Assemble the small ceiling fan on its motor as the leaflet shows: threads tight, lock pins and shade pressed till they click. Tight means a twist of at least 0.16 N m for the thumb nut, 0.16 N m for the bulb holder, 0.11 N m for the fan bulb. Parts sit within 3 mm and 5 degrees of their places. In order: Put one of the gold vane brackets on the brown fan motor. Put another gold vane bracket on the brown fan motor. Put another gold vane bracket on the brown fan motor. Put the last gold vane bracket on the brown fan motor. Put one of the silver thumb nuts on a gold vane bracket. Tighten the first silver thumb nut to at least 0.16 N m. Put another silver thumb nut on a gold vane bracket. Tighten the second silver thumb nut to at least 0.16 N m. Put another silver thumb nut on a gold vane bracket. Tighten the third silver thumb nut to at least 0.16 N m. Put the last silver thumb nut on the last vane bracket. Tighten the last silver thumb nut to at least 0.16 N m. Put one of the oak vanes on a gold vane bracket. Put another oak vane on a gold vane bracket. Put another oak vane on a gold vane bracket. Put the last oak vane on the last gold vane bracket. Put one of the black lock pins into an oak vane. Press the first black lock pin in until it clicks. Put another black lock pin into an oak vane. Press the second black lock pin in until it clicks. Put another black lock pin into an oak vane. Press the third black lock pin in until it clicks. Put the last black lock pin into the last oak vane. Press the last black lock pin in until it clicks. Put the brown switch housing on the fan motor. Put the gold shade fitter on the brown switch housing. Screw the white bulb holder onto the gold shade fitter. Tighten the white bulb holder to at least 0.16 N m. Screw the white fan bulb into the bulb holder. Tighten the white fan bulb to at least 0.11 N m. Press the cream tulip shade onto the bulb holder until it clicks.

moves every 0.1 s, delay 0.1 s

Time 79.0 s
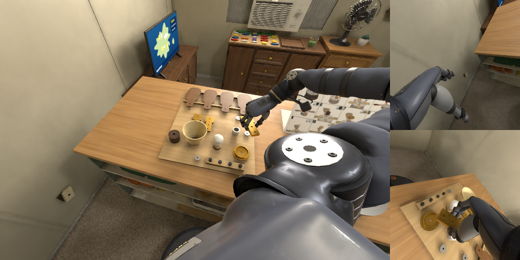C550 R563619353500600500402500480028t515525624i523568625m507568625r490542556l478542551e616538300 L384571240500600500565500424096t515512623i521394624m504394625r487393622l472396602e392548145 E460550

R556498471499492500500
R556498471499492499500
R556499470500492499500
R556500470500491500500
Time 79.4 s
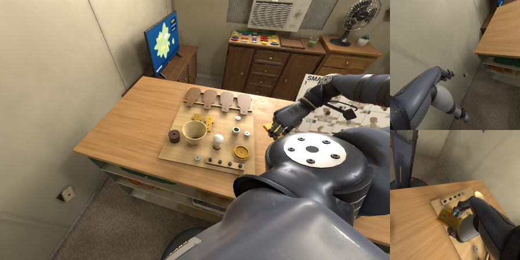C550 R587618340500600501405500469028t515525624i523568625m507568625r490542556l478542551e620534285 L384571240500600500565500424096t515512623i521394624m504394625r487393622l472396602e392548145 E460550

R556501470499491500500
R556501471499492499500
R556503471499492499500
R554505472499492499500e500500492
